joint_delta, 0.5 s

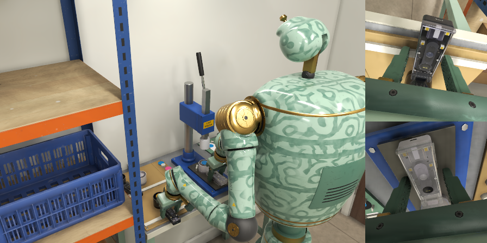R joints 43 -9 -83 78 57 -104 104, 349 129 23, 25 6 -97, -20 98 1, 52. L joints -28 6 26 125 51 -98 21, 236 390 6, 28 4 -96, -15 99 0, 52. Torso joints 415. Base. Camera -699 732 930, 81 -35 -47, -39 -92 0

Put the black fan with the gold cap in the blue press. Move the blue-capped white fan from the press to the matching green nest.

R500502503511506486508478 L500499504510508486506478 B500500500
